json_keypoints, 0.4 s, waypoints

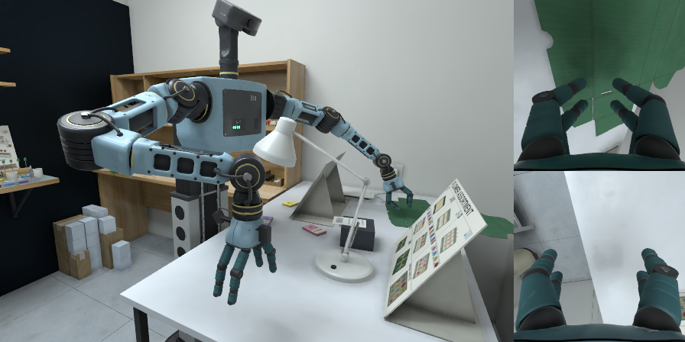R 394 -322 879, 0 0 -100, 1 100 0, 112, tips 19 -66 131, 19 66 131, -19 66 131, -19 -66 131. L 519 622 806, 45 14 -88, 84 27 47, 34, tips 19 25 131, 19 -25 131, -19 -25 131, -19 25 131. Base. Camera 719 -720 1212, -59 78 -21, 80 61 1
{"right": {"points": [393.3, -321.2, 998.7, 393.2, -387.6, 879.0, 394.0, -255.9, 878.4], "thumb": [18.6, -65.9, 131.1], "index": [18.6, 65.9, 131.1], "middle": [-18.6, 65.9, 131.1], "ring": [-18.6, -65.8, 131.2]}, "left": {"points": [464.9, 605.4, 911.6, 541.6, 629.0, 818.4, 495.9, 614.5, 792.9], "thumb": [18.6, 25.4, 130.8], "index": [18.6, -25.1, 131.4], "middle": [-18.6, -25.1, 131.4], "ring": [-18.6, 25.0, 130.9]}, "base": [0.0, 0.0, 0.000]}

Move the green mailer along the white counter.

{"right": {"points": [393.3, -321.2, 998.8, 393.1, -387.5, 879.0, 393.8, -255.8, 878.5], "thumb": [18.6, -65.8, 131.2], "index": [18.6, 65.7, 131.2], "middle": [-18.6, 65.7, 131.2], "ring": [-18.6, -65.7, 131.2]}, "left": {"points": [461.9, 607.0, 873.9, 538.6, 630.8, 780.6, 492.9, 616.3, 755.1], "thumb": [18.6, 25.5, 130.8], "index": [18.6, -24.6, 131.1], "middle": [-18.6, -24.6, 131.1], "ring": [-18.6, 24.2, 131.0]}, "base": [-0.1, 0.1, 0.000]}
